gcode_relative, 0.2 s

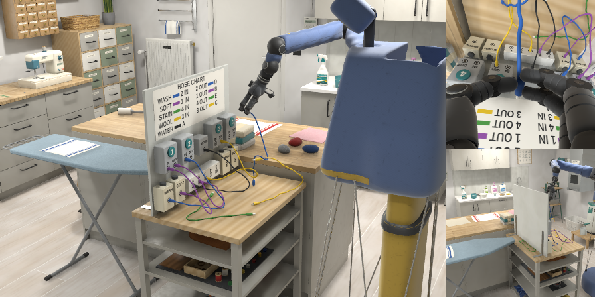R 733 -321 441, 49 5 -87, -11 99 -1, 4, tips 0 -16 158, 15 8 161, -15 13 160. Base. Camera -516 1993 1134, 49 -81 -32, -86 -51 -2

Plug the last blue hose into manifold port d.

G91 G1 X10.2 Y-6.8 Z-12.9 A0.0 B1.0 C6.1 S0.0
